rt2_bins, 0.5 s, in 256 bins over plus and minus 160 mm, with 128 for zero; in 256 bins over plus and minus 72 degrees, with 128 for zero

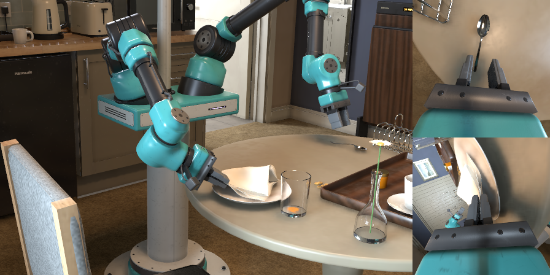R 784 -374 42, 41 76 -50, -24 -44 -87, 3. L 668 223 74, 42 4 -91, 10 -100 0, 32. Camera 1824 -1256 554, -75 60 -28, 62 79 2

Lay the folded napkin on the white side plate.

0 142 119 128 128 128 128 255 128 128 128 128 128 128 167
